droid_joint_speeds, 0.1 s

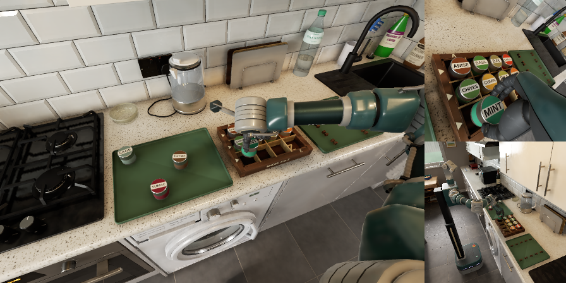R joints 99 66 -113 123 -129 89 -66, 476 -293 1024, -1 1 -100, 62 -79 -1, 45, tips 15 16 124, 23 76 126, 6 76 125, -10 43 56, -22 42 51. Torso joints 788. Base. Head -20 49. Camera 127 -32 1507, 62 -22 -75, -34 -94 0

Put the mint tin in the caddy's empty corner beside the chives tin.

[-0.15, 0.03, -0.08, 0.01, -0.27, -0.16, 0.07, 0.69, 0.000, 0.000, 0.000, 0.000, 0.000, 0.000, 0.000, 0.000, 0.000, 0.000, 0.000, 0.000, 0.000, 0.000, 0.000, 0.000, 0.000, 0.000, 0.00, 0.00, 0.00]
